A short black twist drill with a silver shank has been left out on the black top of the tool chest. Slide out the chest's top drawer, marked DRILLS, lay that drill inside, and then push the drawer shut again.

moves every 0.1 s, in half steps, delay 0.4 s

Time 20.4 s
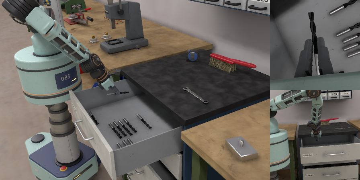C528 R470673561552584517519508402009e383550525

R498554499e484574502
R499538502e490550503
R497528501e495532502
R499516502
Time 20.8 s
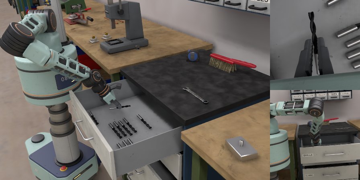C528 R471693560555583511520500402009e376581519

hold
hold
R500500500
hold
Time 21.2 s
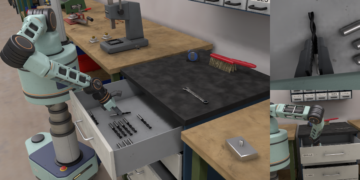C528 R471701560555583511519500402009e373591519

hold
hold
R497500501500500500510
hold
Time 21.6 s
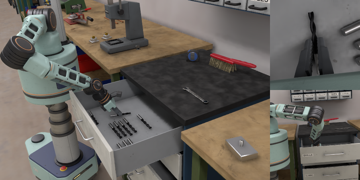C528 R471702560555583511520500402009e373592519

hold
R500500500
hold
hold
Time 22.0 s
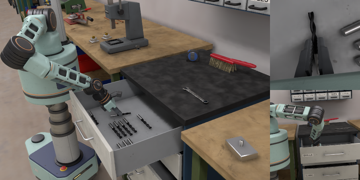C528 R471702560555583511520500402009e373592519

R503502497
R503488497
R502470494
R499436497
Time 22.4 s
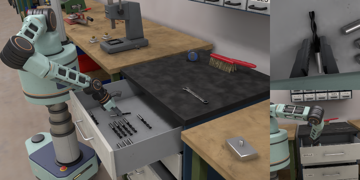C528 R470701560555583511520500402018e373592519

R494408498
R491386496
R488376493e487368510
R476376486
R458384475501500498500
